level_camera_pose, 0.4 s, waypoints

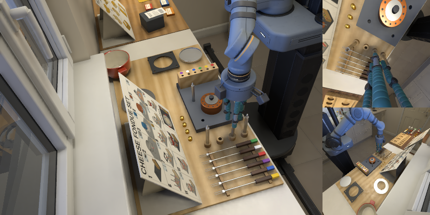R 156 737 600, 0 100 0, 10 0 99, 29. Base. Camera 1662, -10 73 68, 99 13 0
R539684400500600500510500599029 B500500500

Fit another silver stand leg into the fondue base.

R539688400500600500510500599029
